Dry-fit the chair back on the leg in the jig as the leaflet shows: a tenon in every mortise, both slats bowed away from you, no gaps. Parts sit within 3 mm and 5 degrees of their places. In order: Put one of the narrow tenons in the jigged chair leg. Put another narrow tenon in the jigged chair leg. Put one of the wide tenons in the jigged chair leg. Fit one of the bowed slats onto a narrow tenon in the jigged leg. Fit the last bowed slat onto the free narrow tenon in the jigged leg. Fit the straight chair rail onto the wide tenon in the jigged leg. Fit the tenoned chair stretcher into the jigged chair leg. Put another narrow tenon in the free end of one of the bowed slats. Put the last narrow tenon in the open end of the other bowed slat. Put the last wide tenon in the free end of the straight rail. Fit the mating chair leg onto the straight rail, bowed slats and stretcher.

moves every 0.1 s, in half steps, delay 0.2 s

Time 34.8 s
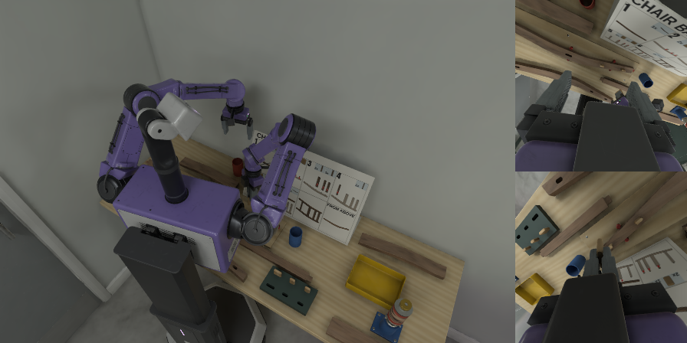C549 R485787463493598480445513582009e523668430 L471741509500600500595500470094e407661461

B524501543
B516501529
R502498494 B508500513
L504496493
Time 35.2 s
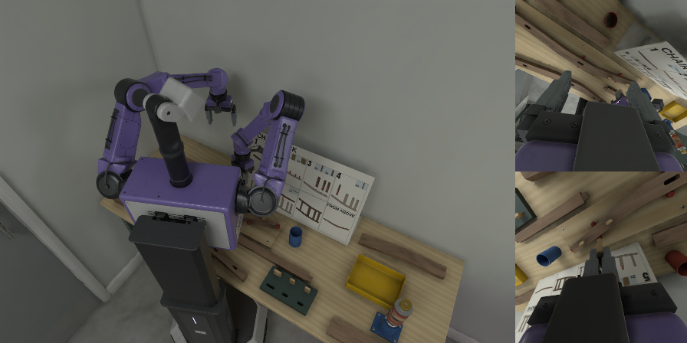C549 R475787483497598479432514572009e517668460 L454741527500600500599500486094e397661469

hold
hold
hold
hold
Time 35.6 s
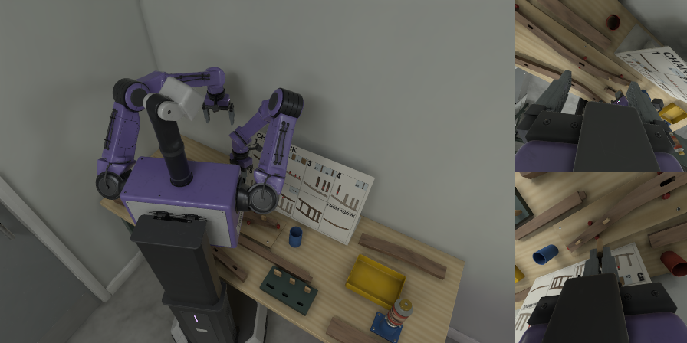C549 R475787483497598479432513572009e517668461 L454740526500600500599500486094e397661470

hold
hold
hold
R491490495498496501500 L494490500
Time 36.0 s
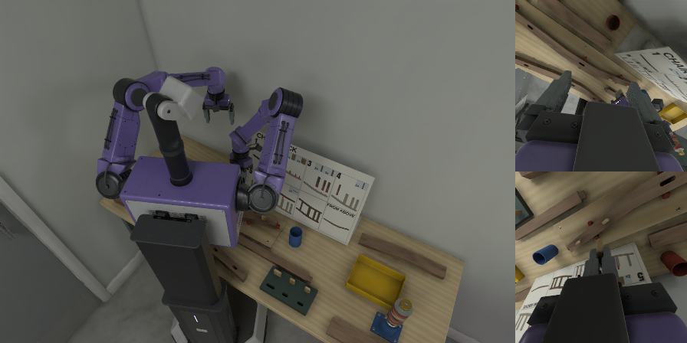C549 R475787483497598479432513572009e517668461 L454741527500600500599500486094e397661470

R477476493493488502500 L480478505
R456454486482478505500 L459456511
R440436479471468506500 L439434516
R427422471457462511500 L424414520
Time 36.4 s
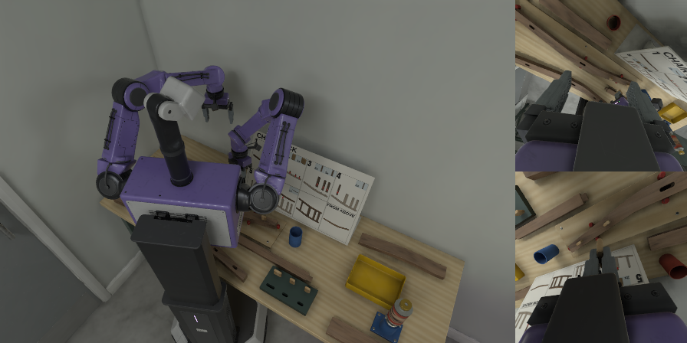C549 R473785482497597477429514569009e517668461 L452738527500600500599500486094e396661469

R424416468446458516500 L412402523
R424416466440458522500 L407396526
R426416469437458526500 L405392527
R427418473435462531500 L405392527
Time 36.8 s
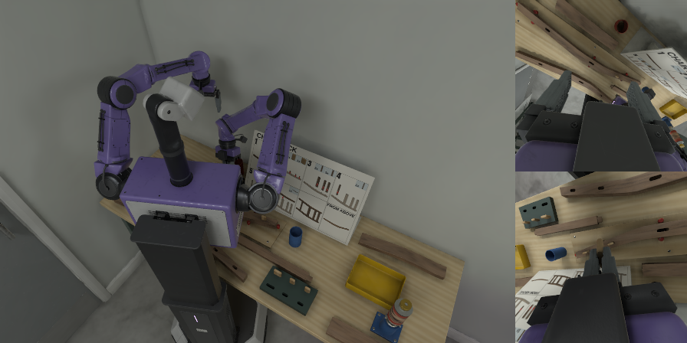C549 R461772478499588453414523546009e516671464 L439724531500600500599500486094e388657467

R427416477434464535500 L406394525
R423414485434466544500 L412400523
R420410496435468552500 L421410521
R417416520443470561500 L439432516
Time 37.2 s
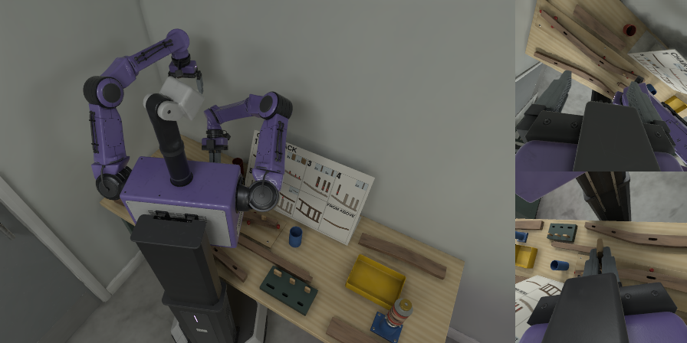C549 R449757473499565424403518516009e510680472 L423705535501600500599499486094e379654464

R422434547452470567500 L459456511
R438494557471470573500 L479478507
R456560554491470576500
R473610542517468573500
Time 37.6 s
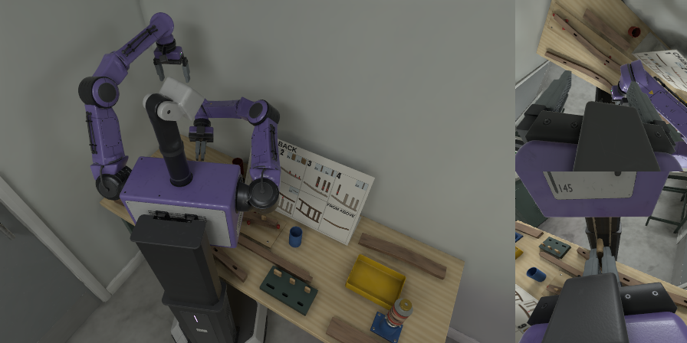C549 R435744478498537407401485496009e500693479 L413694538500600500599500486094e376654464

R485628531537466567500
R493628523553464556500
R495624519560466546500
R495616517565468535500
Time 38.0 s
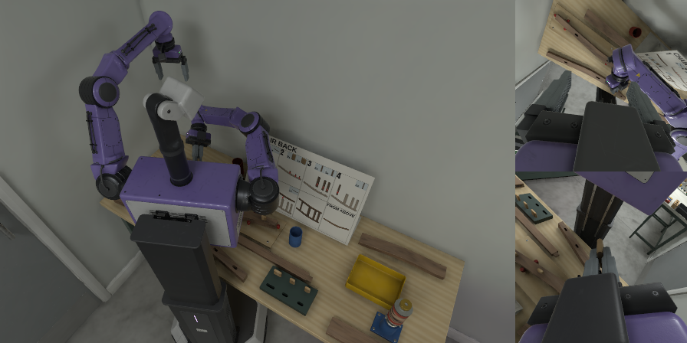C549 R430764486500549413422446470009e491710482 L412693538500600500599500486094e376654464

R496612520569472528500e535494502
R498604520570480518500
R498600520570486511500
R497600518566490508500
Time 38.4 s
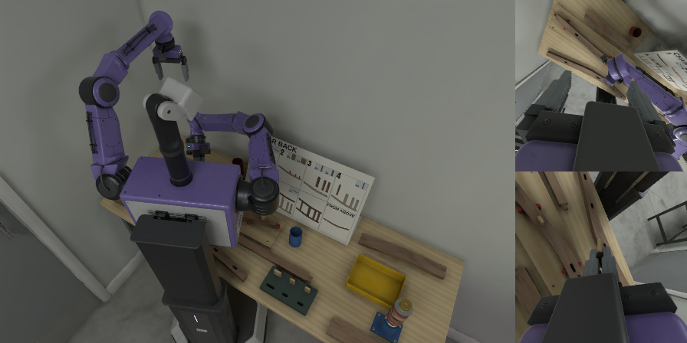C549 R430782488503575434438449440009e495711483 L412693538500600500599500486094e376654464

R497600518567492506500
R497606518565494506500
R497610518560494507500
R496612513550494506500
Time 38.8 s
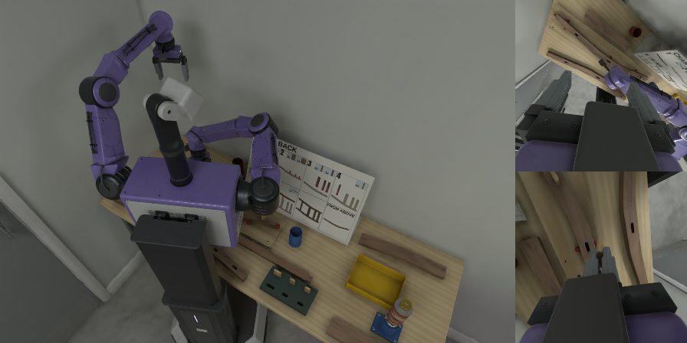C549 R430802492502596473444479420009e500711483 L412693538500600500599500486094e376654464

R497604510540496505500
R500578506526498503500
R501550502
R501524502
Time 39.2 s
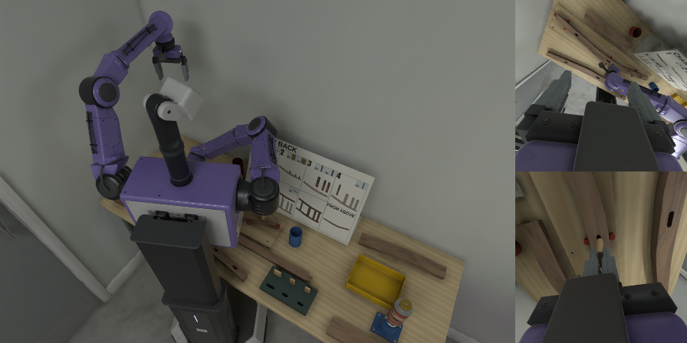C549 R429819494499600498447498415009e497716483 L412693538500600500599500486094e376654464

hold
R500504500
hold
hold
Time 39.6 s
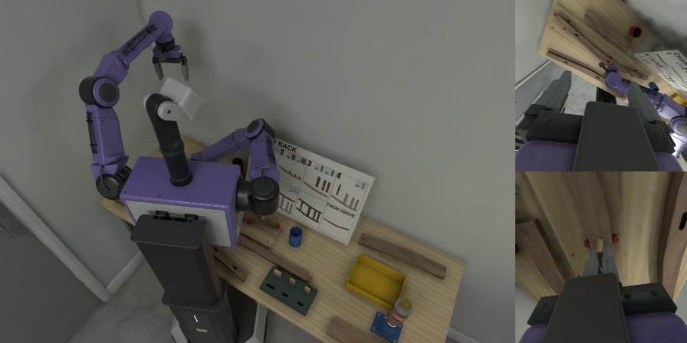C549 R429822494499600500447500415009e497718483 L412693538500600500599500486094e376654464

hold
R492512506
R487524511
R487524511
hold
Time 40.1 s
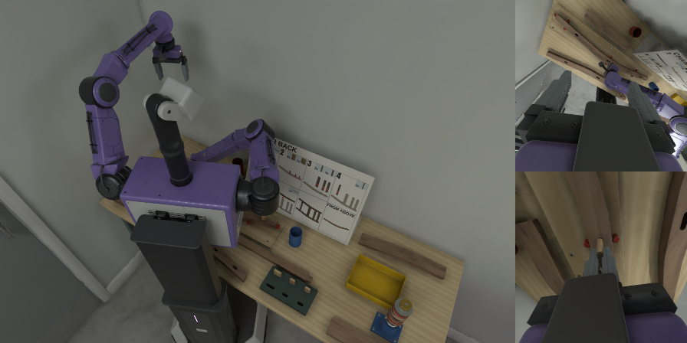C549 R428824495499600500447500415009e495719483 L412693538500600500599500486094e376654464

hold
hold
hold
hold
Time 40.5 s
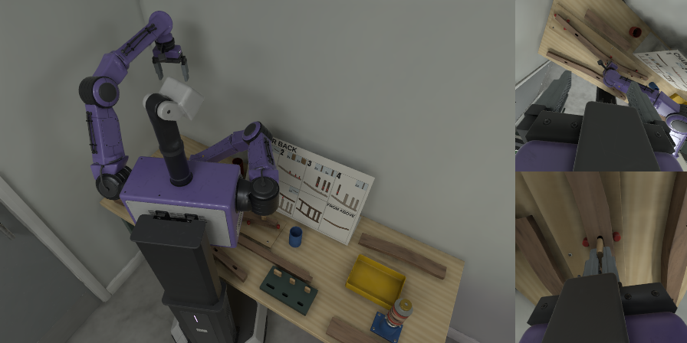C549 R427826496499600500447500415009e494721483 L412693538500600500599500486094e376654464

R500502500
R500506500
R500510500
R500512500
R500512500
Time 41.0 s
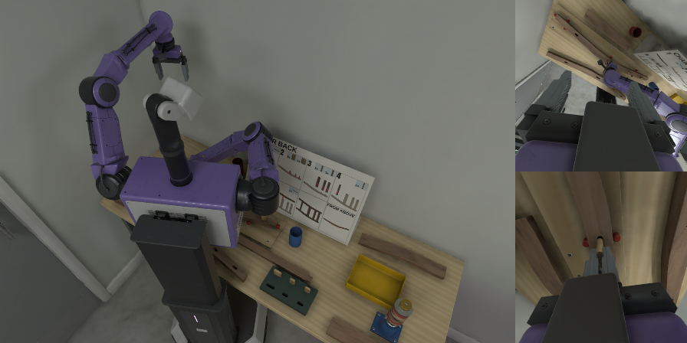C549 R427827496499600500447500415009e494722483 L412693538500600500599500486094e376654464

R500512500
R500514500
R500514500
R500514500
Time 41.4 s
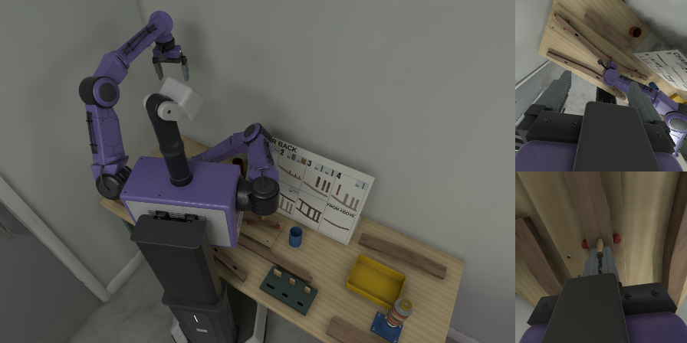C549 R427829496499600500447500415009e493723482 L412693538500600500599500486094e376654464

R500514500
R500514500
R500514500
R500514500
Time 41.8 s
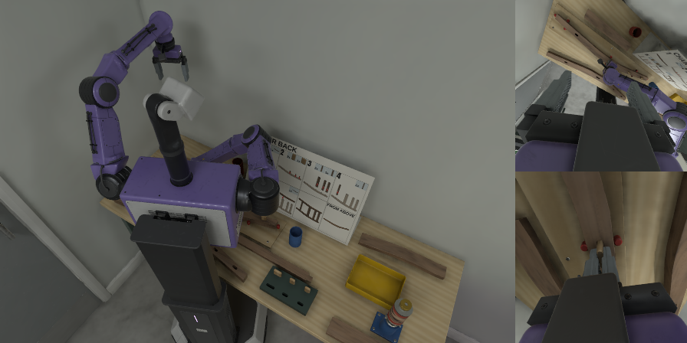C549 R427831496499600500447500415009e492725482 L412693538500600500599500486094e376654464

R501514498
R501514498
R500514500
R500500500
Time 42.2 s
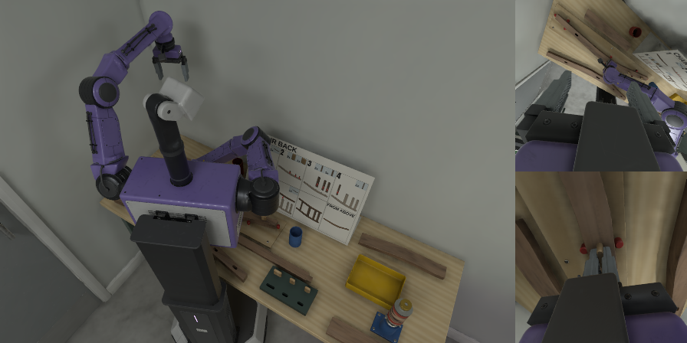C549 R427833496499600500447500415009e492726482 L412693538500600500599500486094e376654464

hold
hold
hold
hold
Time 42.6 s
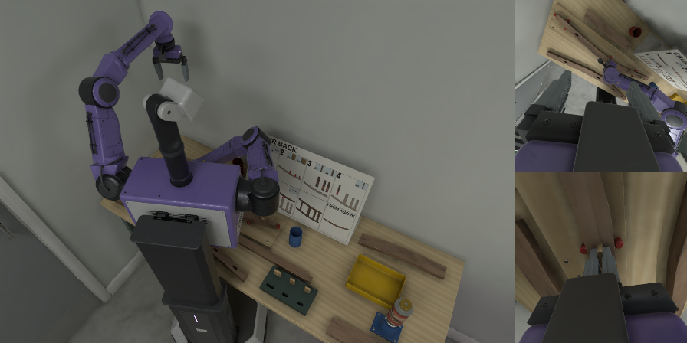C549 R427833496499600500447500415009e492726482 L412693538500600500599500486094e376654464

hold
hold
hold
R500500500500500500519
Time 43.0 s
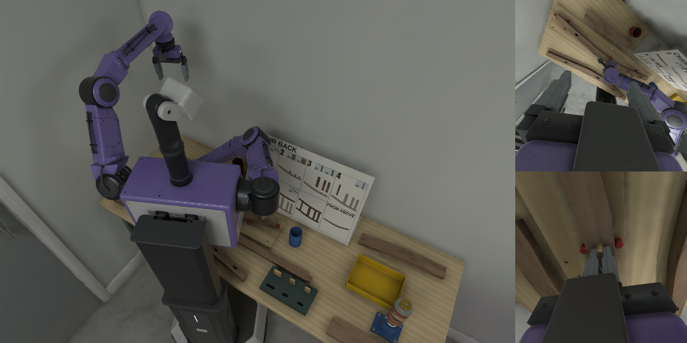C549 R427833496499600500447500415009e492726482 L412693538500600500599500486094e376654464

hold
hold
hold
hold
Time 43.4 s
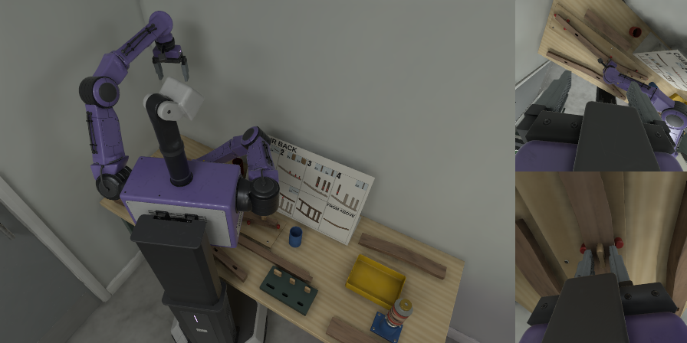C549 R427833496499600500447500415028e492726482 L412693538500600500599500486094e376654464

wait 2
R500492500
R501482498
R502460499
R512442493
R551432481497500495500
R592434462494502492500
